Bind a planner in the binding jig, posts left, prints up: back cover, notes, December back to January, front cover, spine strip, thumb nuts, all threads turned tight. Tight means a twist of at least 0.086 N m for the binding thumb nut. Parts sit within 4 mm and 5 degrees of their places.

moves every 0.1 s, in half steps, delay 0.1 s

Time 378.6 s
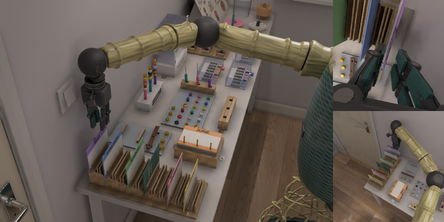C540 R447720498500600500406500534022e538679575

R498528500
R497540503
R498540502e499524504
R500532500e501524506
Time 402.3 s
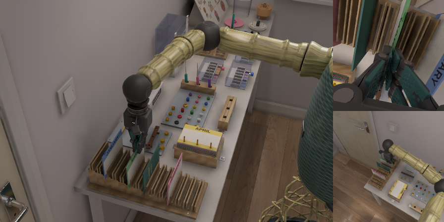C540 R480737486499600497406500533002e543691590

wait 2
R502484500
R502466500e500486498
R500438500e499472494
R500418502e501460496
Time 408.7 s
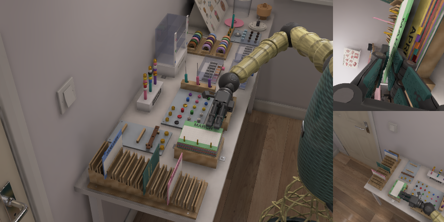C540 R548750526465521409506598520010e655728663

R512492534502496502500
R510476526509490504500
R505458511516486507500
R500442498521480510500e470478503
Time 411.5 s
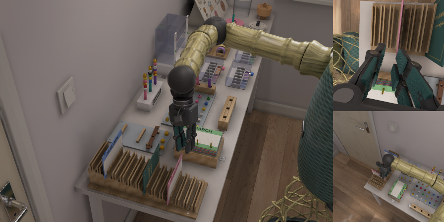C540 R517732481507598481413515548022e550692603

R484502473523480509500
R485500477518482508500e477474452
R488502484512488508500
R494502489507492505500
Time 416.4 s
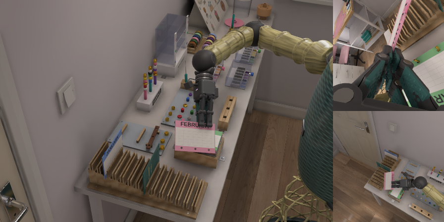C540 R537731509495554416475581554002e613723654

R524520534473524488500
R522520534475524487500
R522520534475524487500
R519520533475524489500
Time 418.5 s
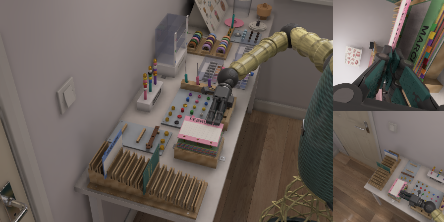C540 R547746525467521408507598520002e652730662

R502516498
R502508498
hold
R500500500
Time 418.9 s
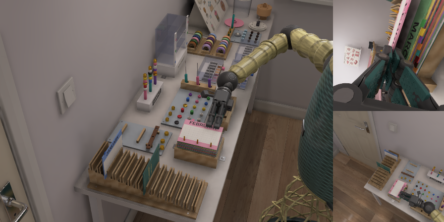C540 R547749525467521408507598520002e653731662

hold
R500500500500500500510
R500500498500500500504
R500500500
R504498507
R506498517
R510500526
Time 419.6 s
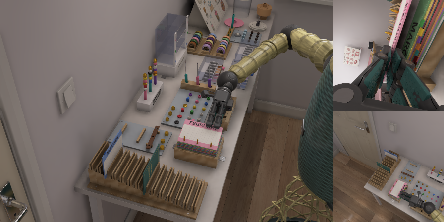C540 R548749526467521408507598520010e655730662

R511500532e538490506
R511484530505494503500
R509468521511488506500
R499450506518482508500
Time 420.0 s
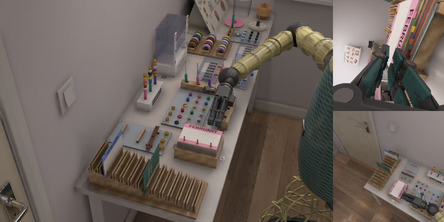C540 R550747533470523407505597522010e659725664

R489442494523478511512
R467446483525476513500e416504492
R445458473525476513500e387520482
R427470465525474511500e363522471
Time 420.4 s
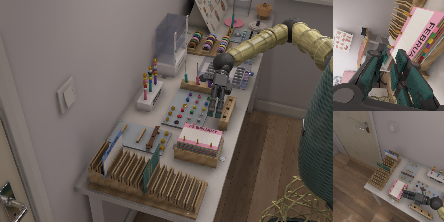C540 R546735531482537409492592538022e643725662

R415478459525474511500e350516459
R410480456525476513500e350506451
R410482454525478513500e355494446
R413482458525476513500e362486440
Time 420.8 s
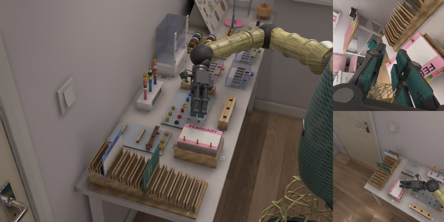C540 R528731523495552415476582552022e611727653

R415482459525476513500e372474438
R418484461525478513500e381466436
R422486462526478515500e391462434
R427488465525476513500e401460434
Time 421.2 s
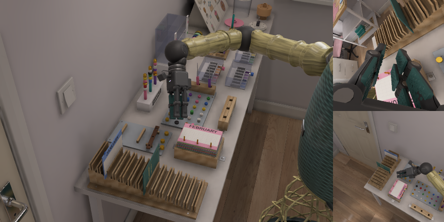C540 R509727515504567426459569560022e585720639

R430488468525476513500e412456435
R434490470525478513500e420452436
R438494471526478515500e426456432
R443494474526476515500e434458435
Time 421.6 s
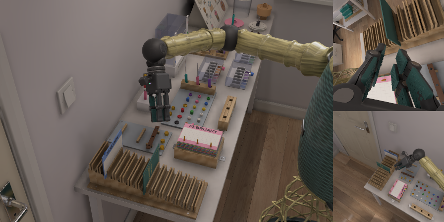C540 R494725508510580441442553562022e566711624

R445498475525476513500
R448496477525476513500
R452498478525476513500
R452498478526478515500e455460436
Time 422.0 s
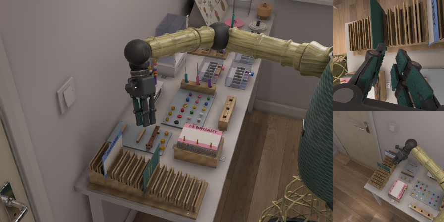C540 R482724503511590459427536558022e554701610

R450500478526478515500
R450500478525476513500
R451498480525476513500
R453498480525476513500e469462435
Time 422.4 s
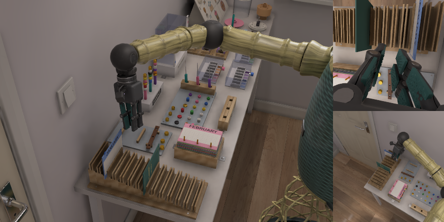C540 R472723498509597479415518549022e546691596

R454498479523478513500e474468440
R461500482519482512500e481474451
R468500487514486509500e488478464
R480500492510490506500e490488472
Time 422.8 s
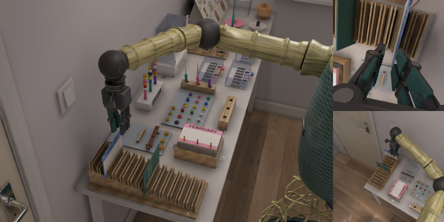C540 R463723494503600495407504537022e541685584

R487498497507494505500
hold
R500500498500498502500
hold
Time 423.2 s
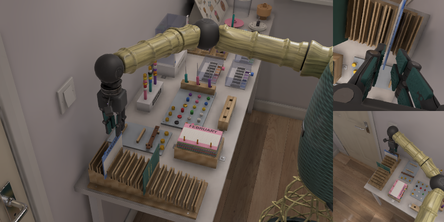C540 R460723493500600500406500534022e540684582

R500500500
R500502500500500500494
R502514500
R502528500500502500500
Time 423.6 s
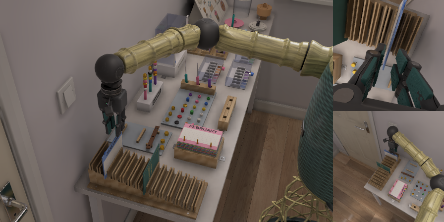C540 R460723493500600499406500533016e540684582

R500538500e501522506
R500538500e498524502
R500530500e501516504
R500518500e500508502
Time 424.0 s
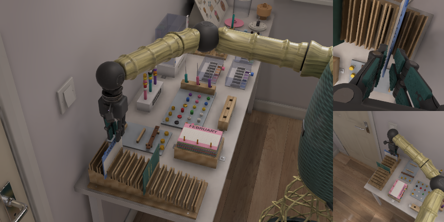C540 R460731493500600499406500534016e540688583

R502508500e500504500
Re500502500
hold
hold
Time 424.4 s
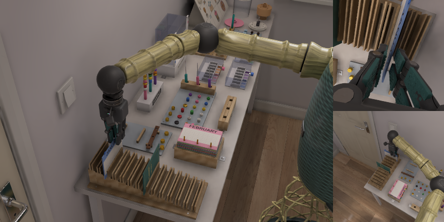C540 R460733493500600499406500534016e540689583

hold
R500500500500500500484
hold
hold
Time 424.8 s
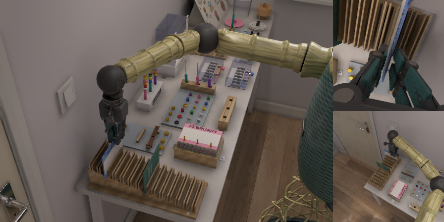C540 R460733493500600499406500534002e540689583

hold
hold
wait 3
R500484500
R500466500
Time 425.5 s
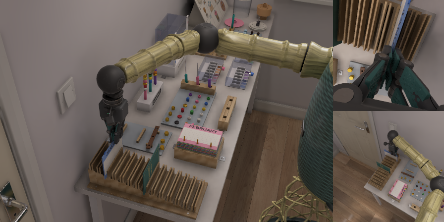C540 R460732493500600499406500534002e540689583

R500436498e501468496
R502414500e503444495
R509410502498504498500e509424502
R518424506493508497500e514442515
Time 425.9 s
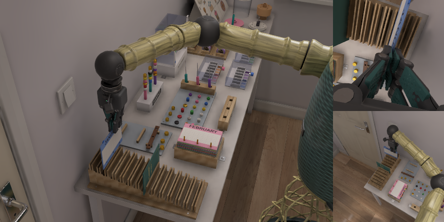C540 R461716493500600499406501535002e541677582

R531448510487512495500e516482533
R542472515481516490500e519514551
R551492519477522487500e522530563
R558500520475524487500e528538572
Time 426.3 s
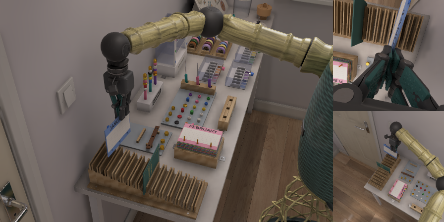C540 R469708496505599486411511545002e545677592

R560504520475526487500e533544575
R560506522472526486500
R560506522472524486500
R560506522472524486500
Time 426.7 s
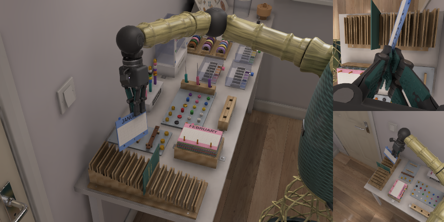C540 R482709501509594466423528557002e553686609

R560506520472526486500
R560510520472526486500
R558512520472524486500e556560568
R560514522472524486500e562568566
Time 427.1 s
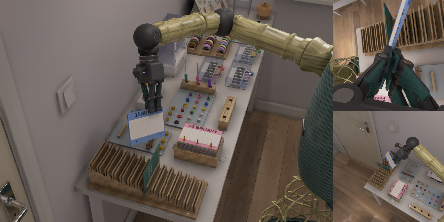C540 R495711505508584447438546563002e565695624

R560518522474524485500e568562567
R560518522475526487500e574550566
R560526520472526486500e580556564
R558524522472524486500e586552563
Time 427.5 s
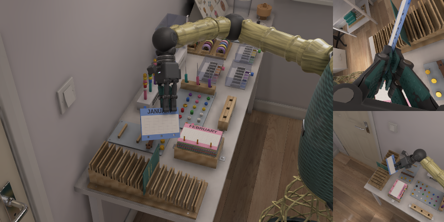C540 R508715510504571430455564563002e581707638

R558528522473524488500e586550555
R558530520473524488500e594550555
R558534520473524488500e597546550
R558536522475524487500e603540549
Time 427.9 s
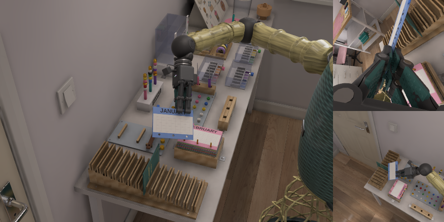C540 R520721514496556417472579555002e600717650

R558540522475524487500e604534543
R558540520473524488500e607532538
R558540520473526488500e610528533
R556540522475526487500
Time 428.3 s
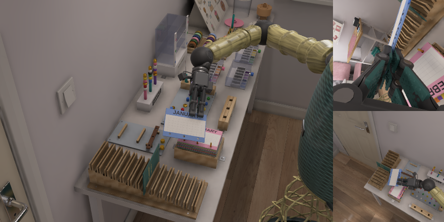C540 R533730519483540410490590542002e624723658

R556538522475524489500
R553536519475522489500
R545530517479518490500
R536526513484514491500
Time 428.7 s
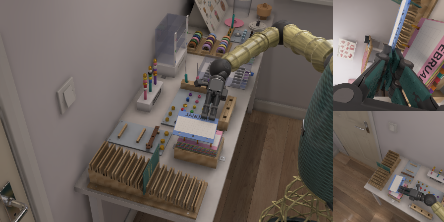C540 R544738524471525408503597526002e645725663

R524518509489510494500
R515510505493506497500
R506504501
hold
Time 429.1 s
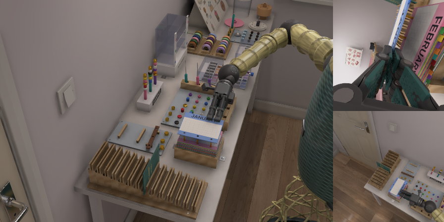C540 R548740525466521408507598520002e652725663

R500500498500500500500
hold
R500500500
R500506500
R500512500
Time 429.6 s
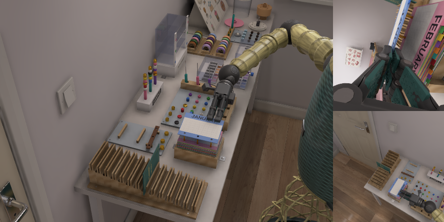C540 R547741525466521408507598520002e652725663

R500514498e501514496
R500516498
R500520498
R500520500
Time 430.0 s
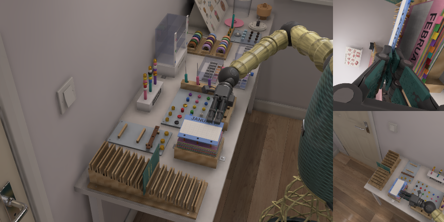C540 R547744525466521408507598520002e652728663

R500520500
R500516500
R500510500
hold
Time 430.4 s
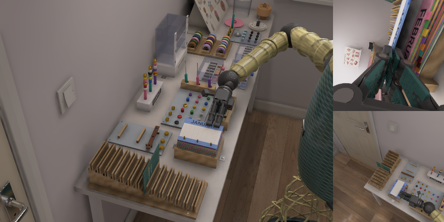C540 R547748525466521408507598520002e652729662

hold
R500498498
R500498498500500500510
R500500498500500500504
R500500500
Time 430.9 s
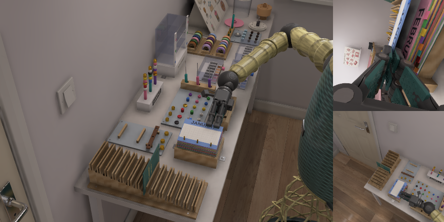C540 R547748525466521408507598520012e652729662

R502500508
R506500517
R510500526
R514498534500498500500
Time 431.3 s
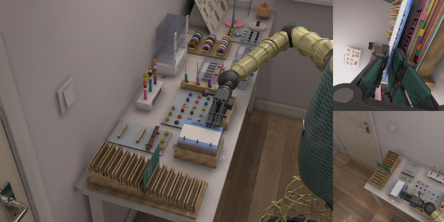C540 R548748528466521408507598520010e656727663

R513484530507494503500
R508466519511488506500e506476507
R501450506518482508500e480480504
R492442493523478509512e453486500
